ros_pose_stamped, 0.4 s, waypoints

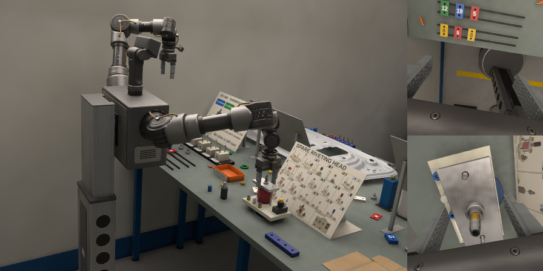R 541 -339 130, 0 0 -100, 100 7 0, 75. L 389 420 462, 0 0 -100, 0 -100 0, 110. Base. Camera -649 -1840 961, 47 82 -32, 88 -47 7
right_pose: {position: {x: 0.5414, y: -0.3393, z: 0.1299}, orientation: {x: 0.683, y: 0.730, z: 0.000, w: 0.002}}
right_gripper: {position: 0.0750}
left_pose: {position: {x: 0.3890, y: 0.4198, z: 0.4617}, orientation: {x: 1.000, y: 0.000, z: 0.001, w: 0.001}}
left_gripper: {position: 0.1100}
base: {forward: 0.0000, left: 0.0000, turn_left: 0.000}

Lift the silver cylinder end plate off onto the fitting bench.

right_pose: {position: {x: 0.5413, y: -0.3395, z: 0.1307}, orientation: {x: 0.681, y: 0.733, z: 0.001, w: 0.001}}
right_gripper: {position: 0.0530}
left_pose: {position: {x: 0.3890, y: 0.4195, z: 0.4616}, orientation: {x: 1.000, y: 0.000, z: 0.001, w: 0.001}}
